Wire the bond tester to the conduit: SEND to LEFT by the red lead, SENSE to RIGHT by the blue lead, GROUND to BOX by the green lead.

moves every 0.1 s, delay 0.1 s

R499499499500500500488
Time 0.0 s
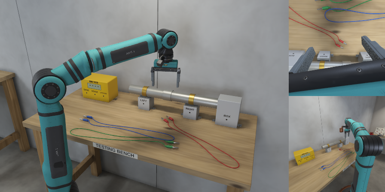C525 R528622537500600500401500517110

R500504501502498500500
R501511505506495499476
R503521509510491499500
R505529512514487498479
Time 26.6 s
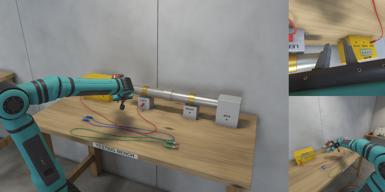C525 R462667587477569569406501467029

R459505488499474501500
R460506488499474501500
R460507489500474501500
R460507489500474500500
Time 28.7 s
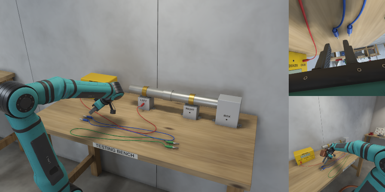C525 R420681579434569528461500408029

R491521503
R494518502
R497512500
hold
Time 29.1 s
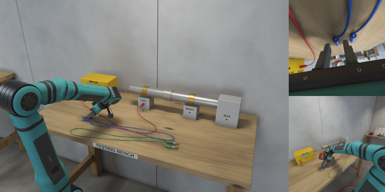C525 R417688581434569528461500408029

hold
R500499499500500500471
hold
hold
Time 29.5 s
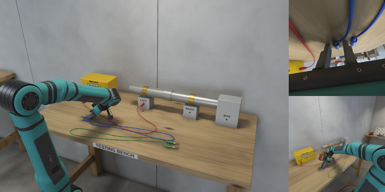C525 R417689581434569528461500408013

hold
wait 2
R499489500500501500500
R499480501500503500500
R498472504500509500500
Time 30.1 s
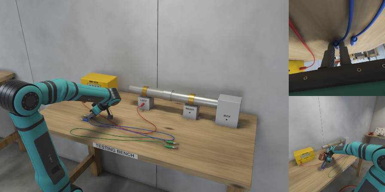C525 R417687581434569528460500408012

R497472506500516500500
R496473510500521500500
R496475512501524500500
R495476515501525500500
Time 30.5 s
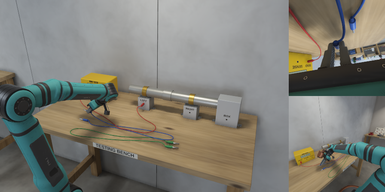C525 R416679584441570540443499418012

R494478517501526500500
R493481520501526500500
R492483521501525500500
R492486523501525500500
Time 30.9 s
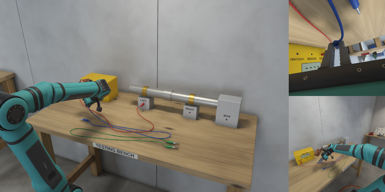C525 R414673590455570556422499437012

R491488524501525500500
R491491524501526500500
R490494525500526500500
R490496525500526500500
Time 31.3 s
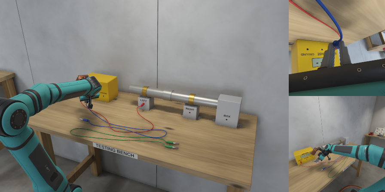C525 R411670598472570566408499462012

R490497526501525499500
R490499526501524499500
R491501525501524499500
R491504525501523500500
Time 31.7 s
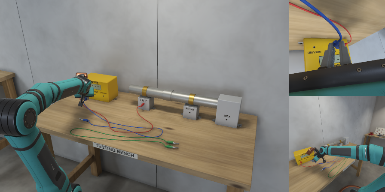C525 R408670608494570571400500492012

R492506524501523500500
R492508525501523500500
R492511527501523500500
R492514528501522500500
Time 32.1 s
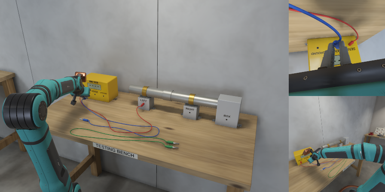C525 R405673615510570571401500514012

R493516527501521500500
R494516523501519500500
R496515518501516500500
R498511513501512500500
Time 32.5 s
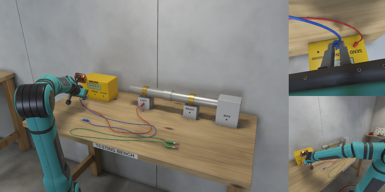C525 R403678623525570567406500535012

hold
R500502503500503500500
R500499500
R500499499
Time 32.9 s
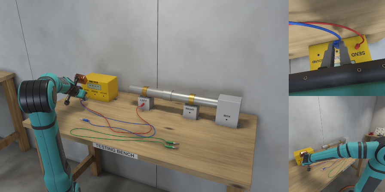C525 R403680625529569566409500541012

hold
R501499499
R506499503
R513499509
R516499513
R516499514
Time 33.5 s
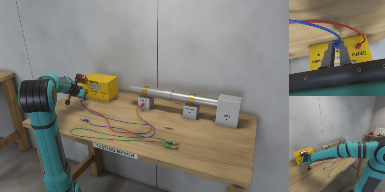C525 R405680627529569566409500541012

R513499513501500500500
R510498512
R508498511
R507499512
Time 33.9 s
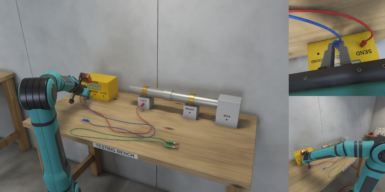C525 R409680631529569566409500541012

R506499513
R506499514
R507499514
R507498514
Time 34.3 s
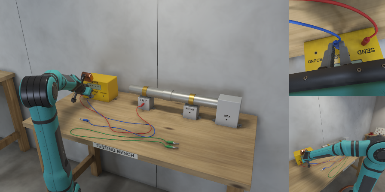C525 R411680636529569566409500541012

R508499515
R508499515
R507499513
hold
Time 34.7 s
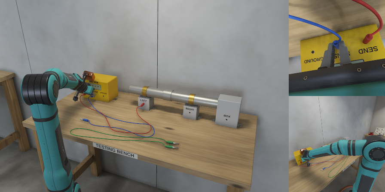C525 R413680640529570565409500541013

hold
R501499501
R499499498
R499499497
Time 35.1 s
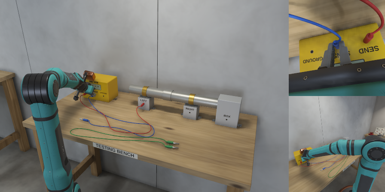C525 R413680640529570565409500541012

hold
hold
R500499497500500500517
hold
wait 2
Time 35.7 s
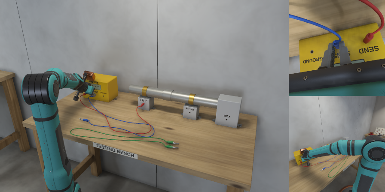C525 R413680640529569566409500540012

hold
hold
R499497498
R497488495500499500500
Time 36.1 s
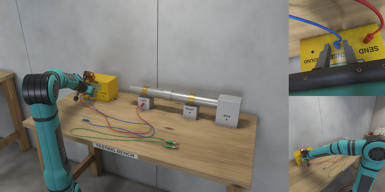C525 R413680639529569566409500541029

R495477489501497500500
R495466479501494500500
R495463471500490500500
R498470466500484500500
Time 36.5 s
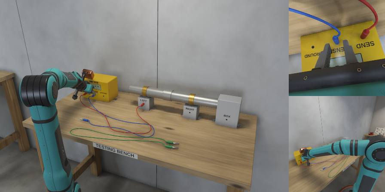C525 R412673635527569567407500537029

R501480465500479500500
R505489465500477500500
R506493465500476500500
R506496464500476500500
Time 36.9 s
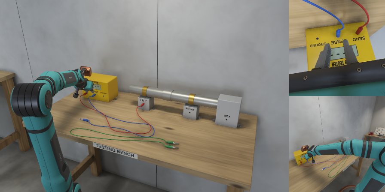C525 R412667624511569571401500516029

R506497464500476500500
R506499463500475500500
R506499462500475500500
R505501462500474500500
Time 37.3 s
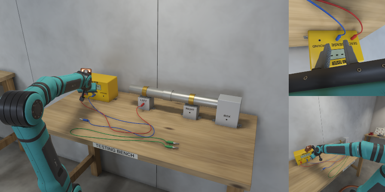C525 R414667613492570571401500489029

R505501462500474500500
R505502462500474500500
R506503461500474500500
R506504461500474500500
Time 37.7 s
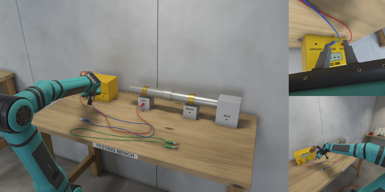C525 R416667601472569566408500461029

R506505460500474500500
R507506461500474500500
R507507461499474500500
R507508461499474500500
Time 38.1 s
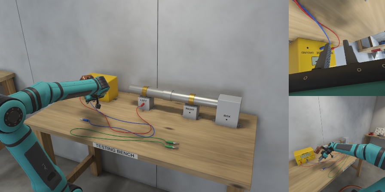C525 R419669587452569555425501434029

R507509460499474500500
R506509461499475500500
R506509464499476500500
R505509469498479500500
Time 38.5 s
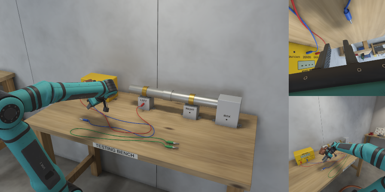C525 R421672574439569540446501416029

R505508474498483499500
R503505481498488500500
hold
R500501495499497500500
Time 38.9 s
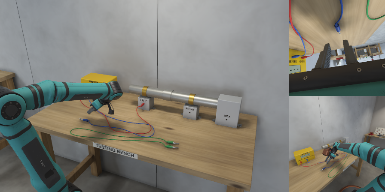C525 R422674568434569530459500409029

hold
R500500499
hold
R498502500
R492508503
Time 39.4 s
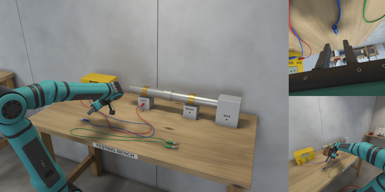C525 R422674568434569528460500408029

R485516506
R480523508500499500500
R480525508
R483525507
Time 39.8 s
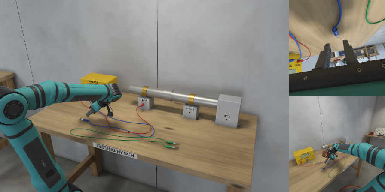C525 R418680570434570528461499408029

R488522505
R492520503
R495517501501500499500
R497511500
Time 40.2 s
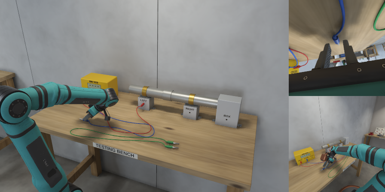C525 R414687571433569527461499408029

hold
R499501499500500500500
R500499499500500500470
hold
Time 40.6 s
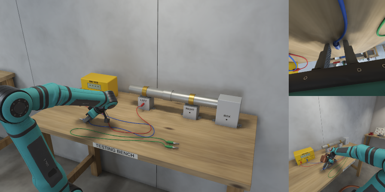C525 R413690572434570528461500408026

hold
hold
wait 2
R500488499500501500500
R502475499500503500500
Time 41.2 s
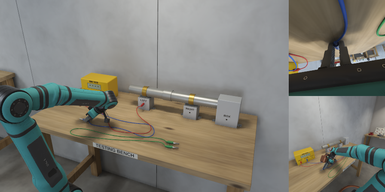C525 R413690572434570528461500408012

R509459498500508500500
R519450497500514500500
R534450496500520500500
R547455494500523500500
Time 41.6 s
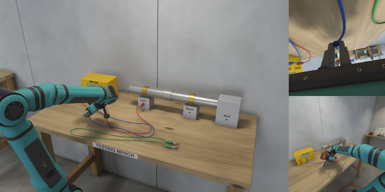C525 R417677571437570534453500412012

R559469492500523500500
R567481491501523500500
R571492490500523500500
R573496490500522499500
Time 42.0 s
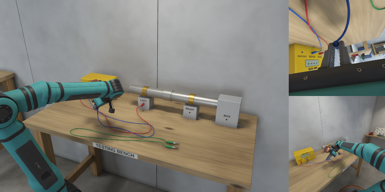C525 R436667569447569549432500427012

R573498490500522499500
R573499489500522499500
R574499489500522499500
R574499489500522499500
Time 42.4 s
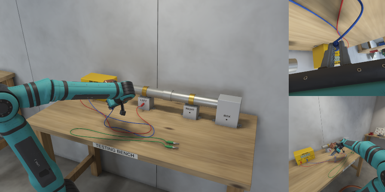C525 R459666566461569560416500446012

R575499489500522499500
R575499489500522500500
R575498489500522499500
R575499489500522499500
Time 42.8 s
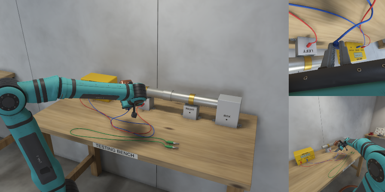C525 R483666563476569568405499467012

R575498489500522499500
R574499489500522499500
R575498489500522500500
R574499489500522499500
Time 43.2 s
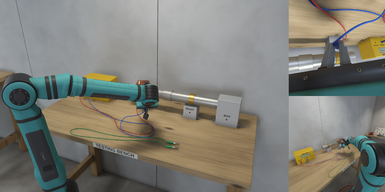C525 R507666560493569572400500491012

R575501489500523499500
R574504490500523499500
R572512491500523499500
R568519494500521499500
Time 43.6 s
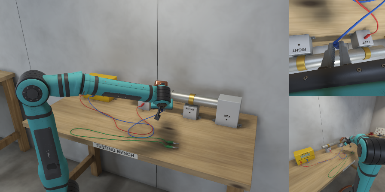C525 R531666556511570571401499516012

R559527496500519499500
R549530498500515499500
R536529499500512499500
R526525500500509499500
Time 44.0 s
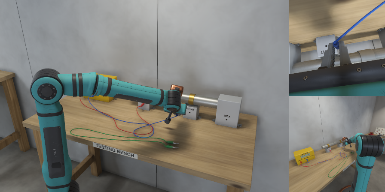C525 R551674555525570567406500535012

R515516500
hold
R501502500500501500500
hold
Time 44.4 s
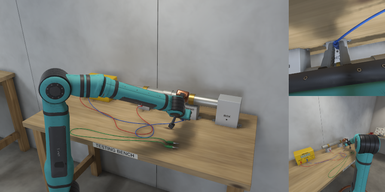C525 R556680555530569566409500541012

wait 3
R499498499
hold
hold
R505498505
R511498511
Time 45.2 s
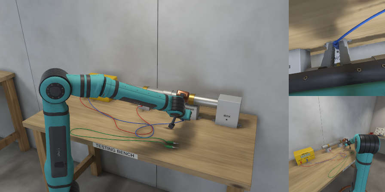C525 R557680556530570566409500541012

R515498515
R514499515
R510498514
R508497512
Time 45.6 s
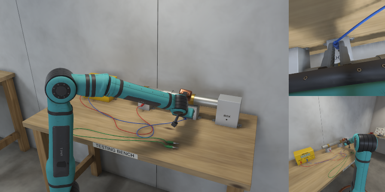C525 R561680561529570565409500541012

R506498512
R506499512
R505499513
R505498514
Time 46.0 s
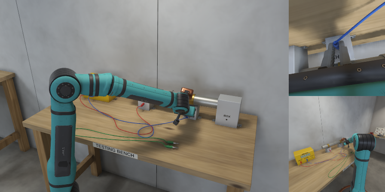C525 R563680565529570565409500541012

R506498514
R506498515
R507498516
R506498516
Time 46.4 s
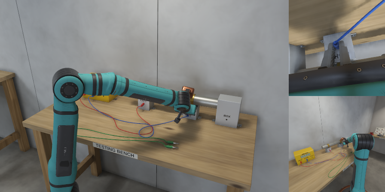C525 R565680569529571565409500541012

R506498514
R504498511
hold
hold
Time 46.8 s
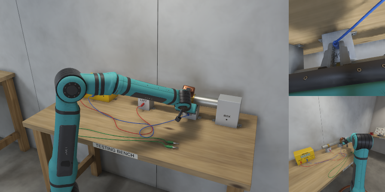C525 R566680571529571564409500541012

R500498501
R498498498
R498498497
hold
hold
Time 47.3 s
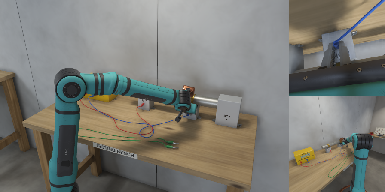C525 R566680571530570565409500541012

R498498499500500500517
hold
R498498499
hold
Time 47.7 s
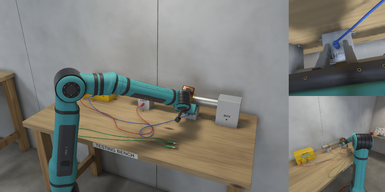C525 R566680571530570565409500541029

R498497498
R497488494
R494477489500502500500
R489466481500506500500
